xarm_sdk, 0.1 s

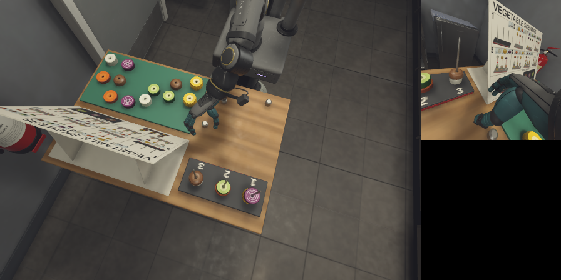R 536 -8 96, 33 22 -92, 56 -83 0, 54, tips 13 6 104, 17 72 105, 4 73 105. Base. Camera 771 81 690, -33 -10 -94, -32 95 1
arm.set_servo_cartesian([535.6, -8.0, 96.1, 179.8, -23.2, 34.2])
arm.set_gripper_position(570)
arm.move_thumb(12.8, 5.9, 104.4)
arm.move_index(17.5, 72.3, 105.0)
arm.move_middle(3.6, 72.7, 105.4)
base.move(0.0, 0.0, 0.0)

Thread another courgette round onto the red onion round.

arm.set_servo_cartesian([522.7, -36.2, 93.9, 179.8, -23.2, 22.7])
arm.set_gripper_position(573)
arm.move_thumb(12.7, 5.6, 104.4)
arm.move_index(17.5, 72.5, 105.0)
base.move(0.0, 0.1, 0.0)
